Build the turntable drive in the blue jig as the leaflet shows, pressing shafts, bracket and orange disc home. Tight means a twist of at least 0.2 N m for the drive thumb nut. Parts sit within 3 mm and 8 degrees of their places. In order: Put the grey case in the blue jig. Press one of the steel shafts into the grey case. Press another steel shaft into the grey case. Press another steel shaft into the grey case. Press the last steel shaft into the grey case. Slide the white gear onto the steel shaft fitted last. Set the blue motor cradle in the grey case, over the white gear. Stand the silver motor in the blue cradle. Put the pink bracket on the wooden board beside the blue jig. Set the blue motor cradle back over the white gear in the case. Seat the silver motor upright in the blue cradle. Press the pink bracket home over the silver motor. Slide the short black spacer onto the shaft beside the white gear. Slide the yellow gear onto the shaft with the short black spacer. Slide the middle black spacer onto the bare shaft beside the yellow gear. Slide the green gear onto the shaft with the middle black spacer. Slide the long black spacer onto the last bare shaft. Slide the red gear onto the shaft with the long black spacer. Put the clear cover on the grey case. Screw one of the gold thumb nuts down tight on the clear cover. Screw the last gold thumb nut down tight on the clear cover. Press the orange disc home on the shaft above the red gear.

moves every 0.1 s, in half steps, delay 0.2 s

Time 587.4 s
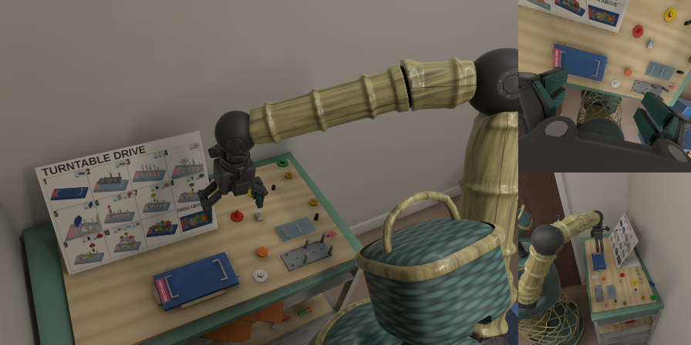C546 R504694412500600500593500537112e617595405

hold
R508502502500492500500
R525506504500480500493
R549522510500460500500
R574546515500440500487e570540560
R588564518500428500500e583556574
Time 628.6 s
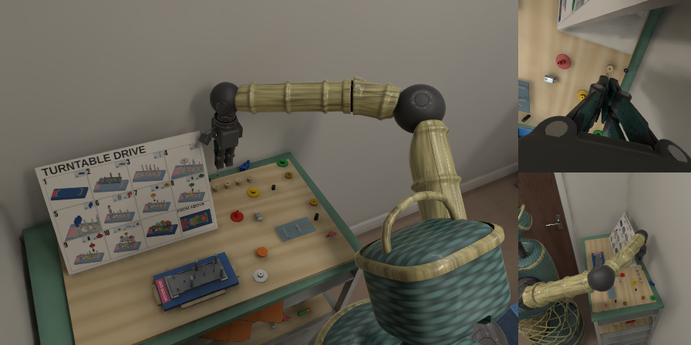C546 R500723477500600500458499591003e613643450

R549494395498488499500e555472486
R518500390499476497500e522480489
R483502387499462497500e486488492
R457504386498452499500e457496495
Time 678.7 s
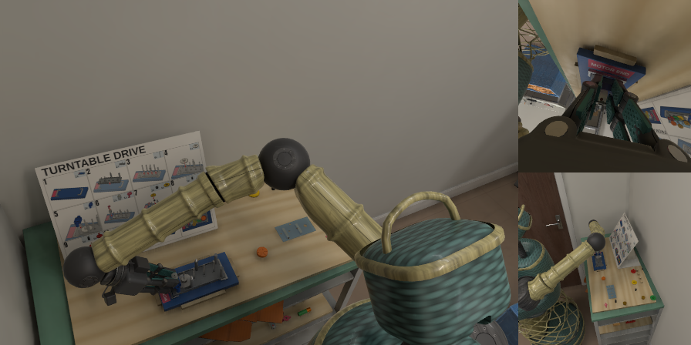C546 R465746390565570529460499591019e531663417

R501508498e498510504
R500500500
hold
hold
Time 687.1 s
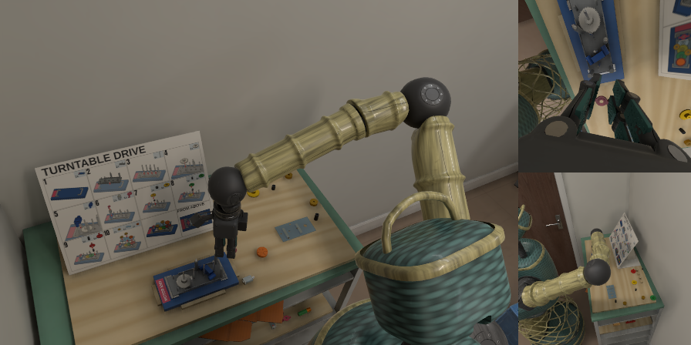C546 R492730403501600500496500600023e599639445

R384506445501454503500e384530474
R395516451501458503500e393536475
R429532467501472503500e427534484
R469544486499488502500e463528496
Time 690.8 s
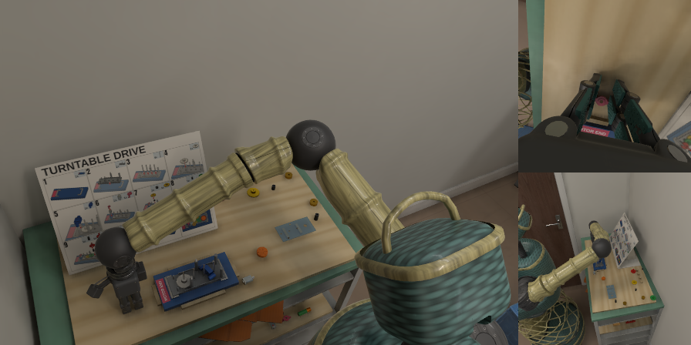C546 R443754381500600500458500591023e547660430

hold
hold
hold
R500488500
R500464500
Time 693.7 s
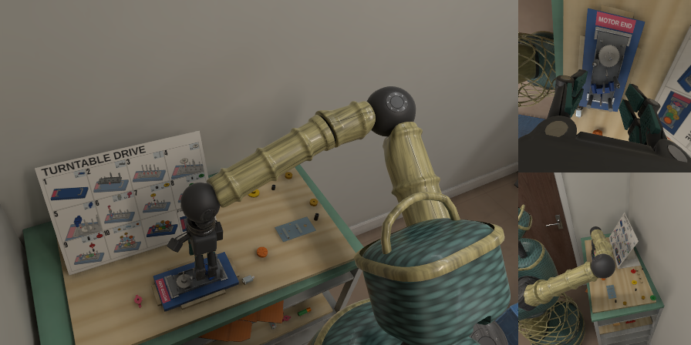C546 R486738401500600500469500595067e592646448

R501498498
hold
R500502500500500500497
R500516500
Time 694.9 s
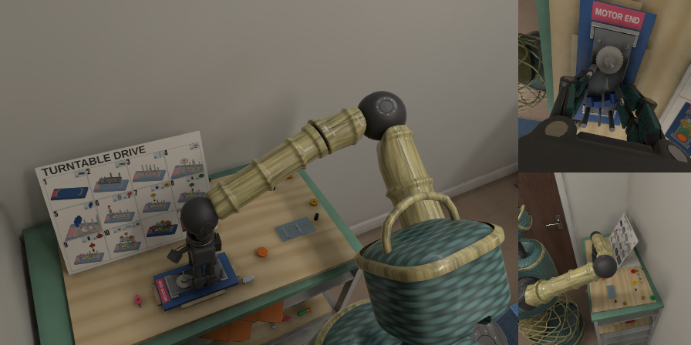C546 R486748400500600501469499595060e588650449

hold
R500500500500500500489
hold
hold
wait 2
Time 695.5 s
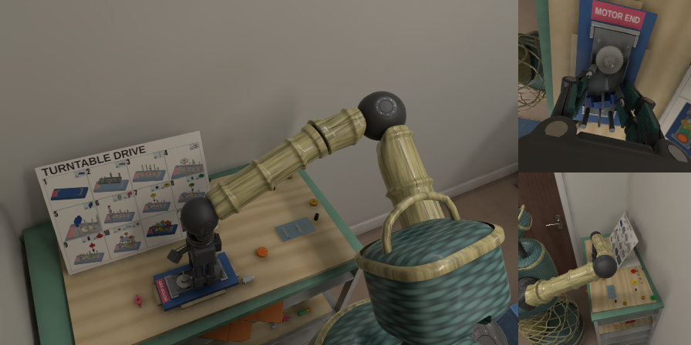C546 R486748400500600501469499595052e588650449

R500500500500500500496
hold
hold
R500478500e506496501
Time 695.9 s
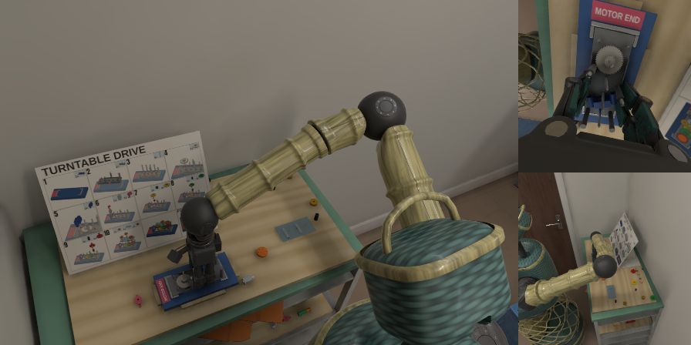C546 R486748400500600501469499595051e588650449

R500456500e513486498
R500446500e514478494
R500444500e515476492
R503446506500508500500e520476492
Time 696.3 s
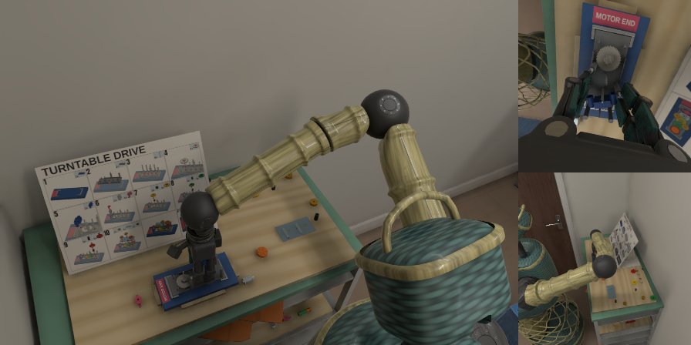C546 R486740400500600501469499595051e591647448

R509454516500518500500
R523476542498540499500
R535498566498560499500e554482504
R544508578498572499500e561486505
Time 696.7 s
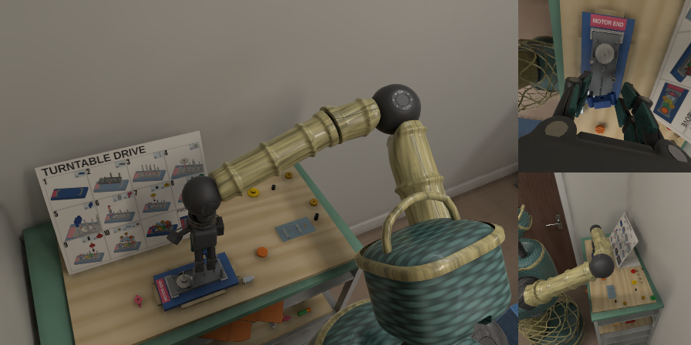C546 R489731405500600500483500599051e597642447

R547510582501576498500e560486503
R545508581501576498500e557484499
R543508580501576498500e554484497
R543512580501576498500e549486497
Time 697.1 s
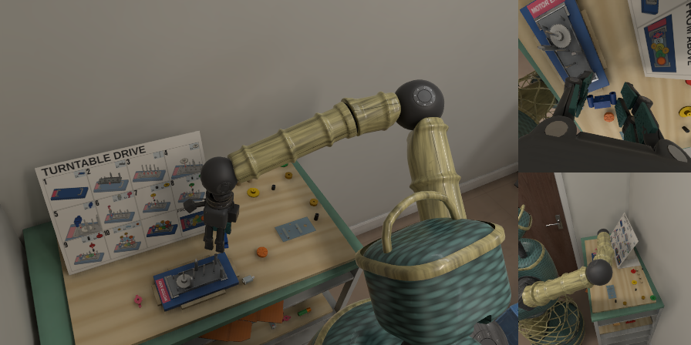C546 R500733424500600499544501590051e610639448

R544520575501572498500e542490498
R532546558501556498500e522504505
R520572538501536498500e502520513
R508574518500516500500e491524513
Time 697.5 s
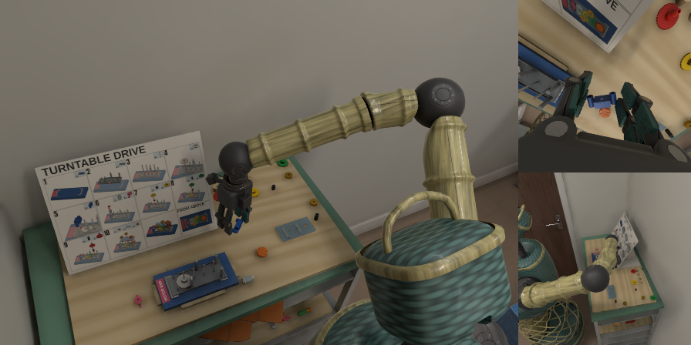C546 R508741438501600499580500560051e619638448

R503558504502504501500e487520511
R501530498502500501500
hold
hold
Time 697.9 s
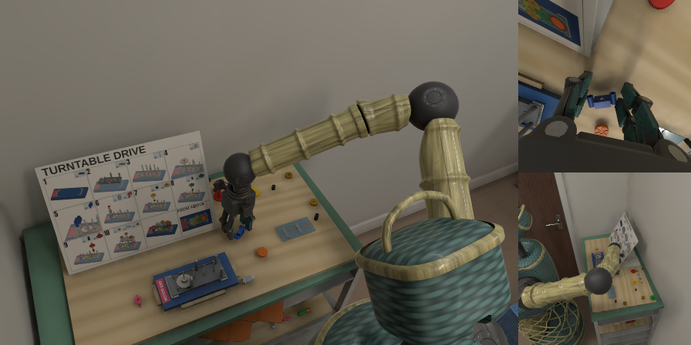C546 R509751440501600499583500556051e616642450

hold
R498502499
R498506499
R500508500
R500506500
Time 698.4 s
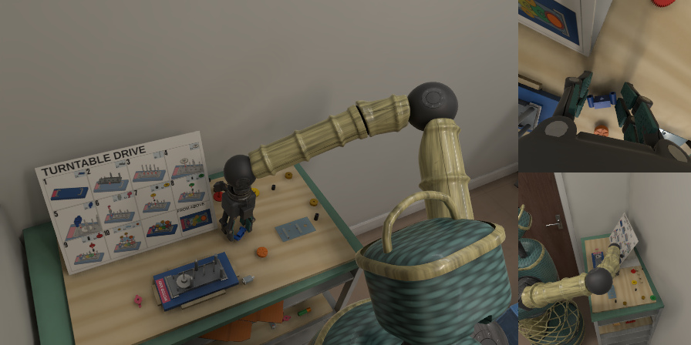C546 R508752440501600499582500557051e616643450

R500504500
R500504500
hold
hold
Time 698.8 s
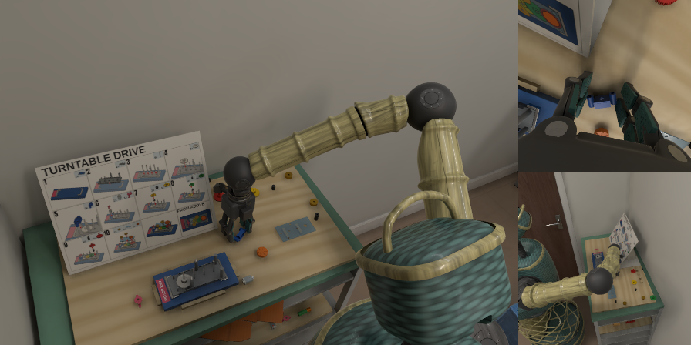C546 R509753440501600499582500557051e616643451

hold
hold
R500502500500500500511
hold
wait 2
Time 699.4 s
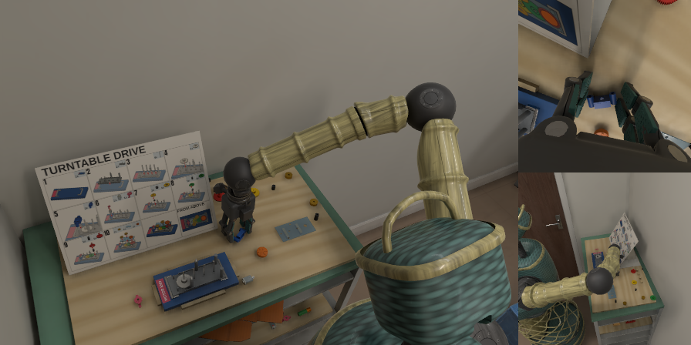C546 R509754440501600499582500557063e616643451

R499494497
R501474498503498504500
R502458496508494511500e535478489
R508464493520484531500e568476487
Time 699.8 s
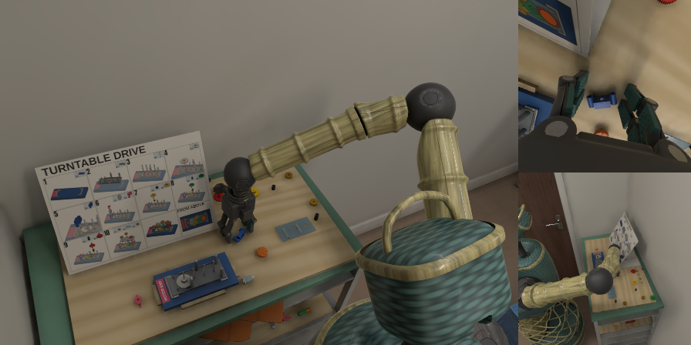C546 R509752440500600500582500557063e617642450

R512482490532474547500e590476485
R515490490534474547500e576468477
R510492490531480539500e545446463
R507494490528482533500e521438457
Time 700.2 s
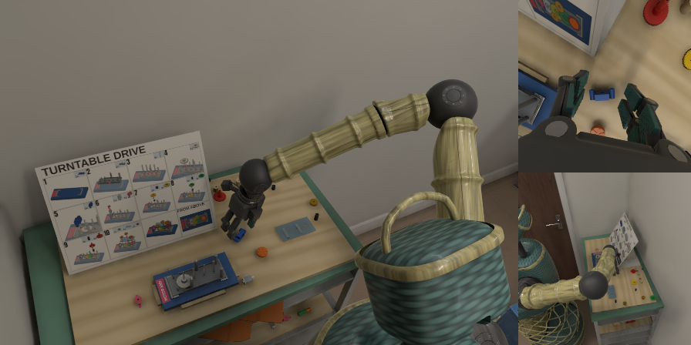C546 R511746439471594517571509570062e632636446

R509496487529482531500e537492490
R511496488530482529500e570572540
R510496494530484529500e578610558
R508496498531486530506e568608550
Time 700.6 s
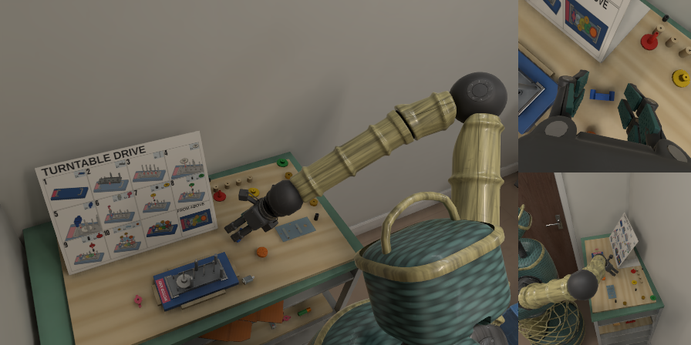C546 R512745436450582529560508579062e641635445

R505500491531488530500
R505504491525490525500
R505504498513496514500
hold
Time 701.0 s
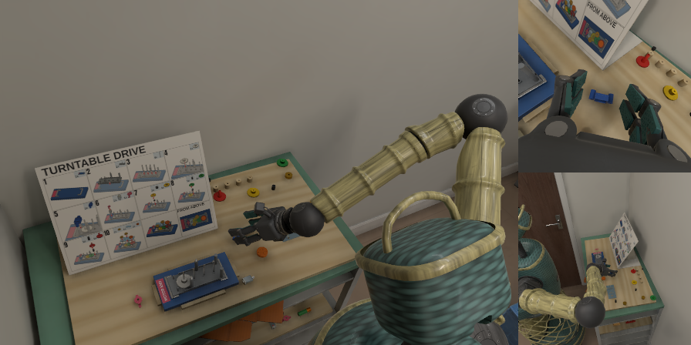C546 R514745434432562539551502586068e652656454

R496500498502500501500
hold
hold
hold
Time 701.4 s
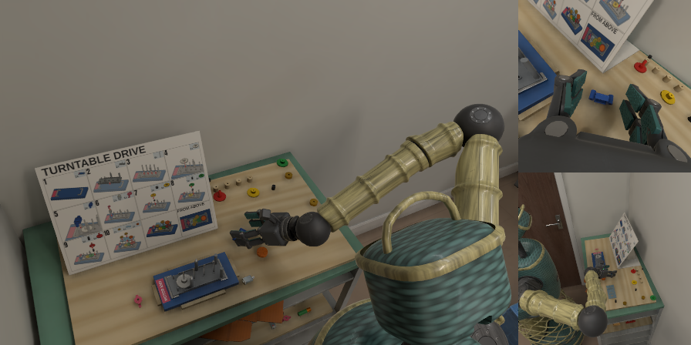C546 R514745435429557541550500587068e653658455

hold
R494514503501500498491
R488528510
R489530508
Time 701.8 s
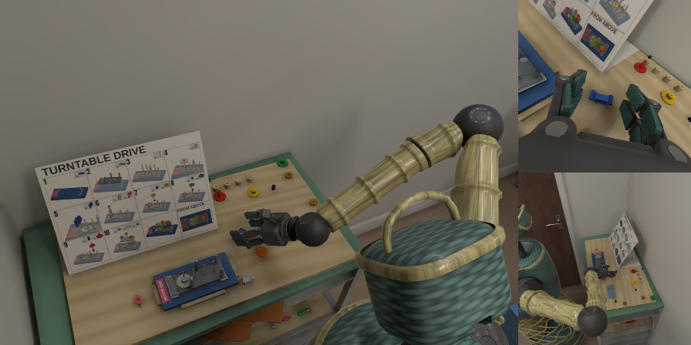C546 R514746435429557541550500587064e653659455

R495522504
R500510500
hold
hold
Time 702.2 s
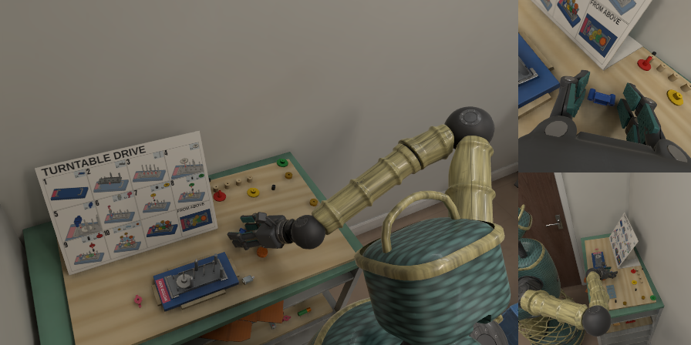C546 R513751436429558541550500587060e650663457

hold
R500500500500500500486
hold
hold
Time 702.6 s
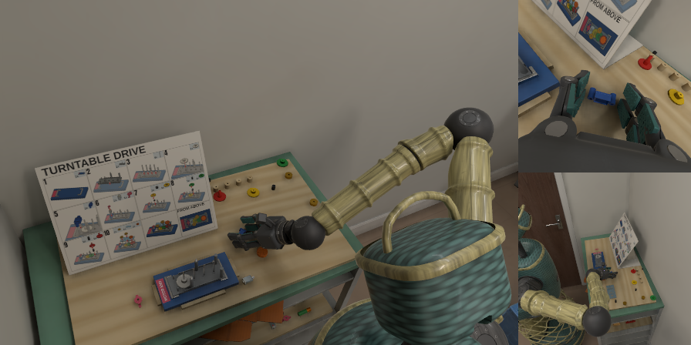C546 R513751436429558541550500587049e650663457

hold
hold
R498500499500500500495
hold
hold
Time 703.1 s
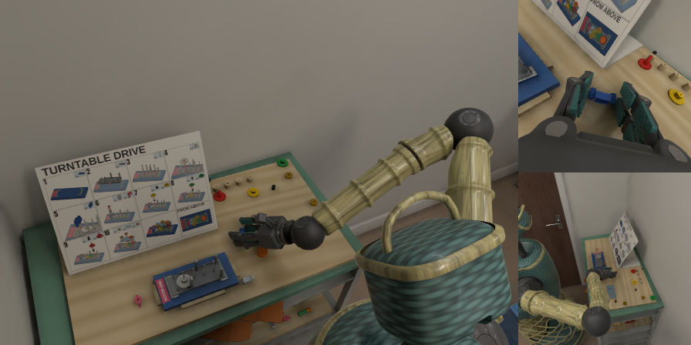C546 R513751436429558541550500587048e650663457

hold
R500476500
R500452500e509452480
R501436498
R498432499
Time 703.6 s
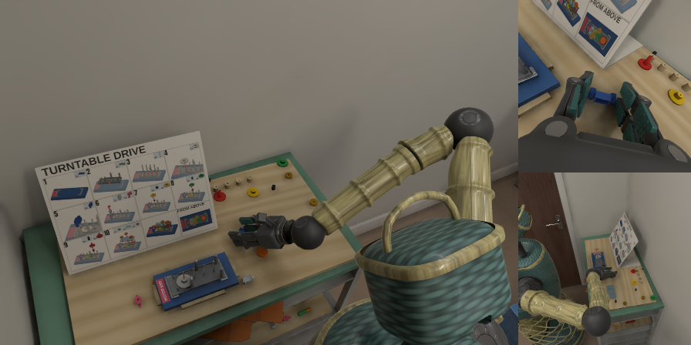C546 R513746436429557541550500587048e651659455

R496432498500500496500
R490434493503500490500
R476446478506496476500e450408457
R459462462508490459500e407392448
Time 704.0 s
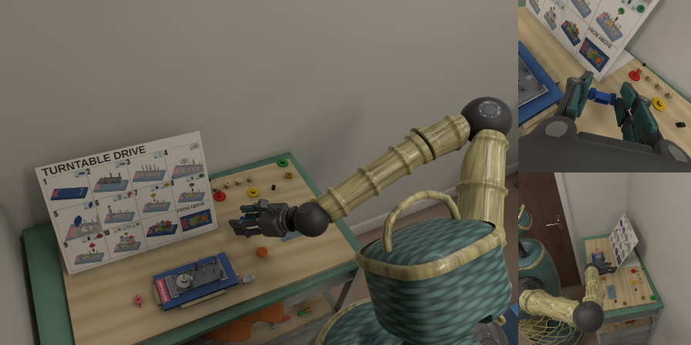C546 R512734436430559541550499587048e652644448

R449480452508486447500e380406454
R444494447509484441500e365434464
R442502446506484438500e352444459
R440504443503480436500e344450448
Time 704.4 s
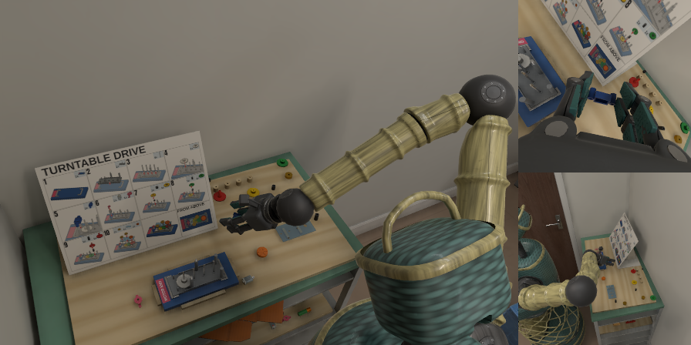C546 R503726428448575540540480590048e629625439

R436502436501478435500e341466449
R433502435498476431500e336494455
R431502434495474429500e334516459
R429502433490472429500e334536459
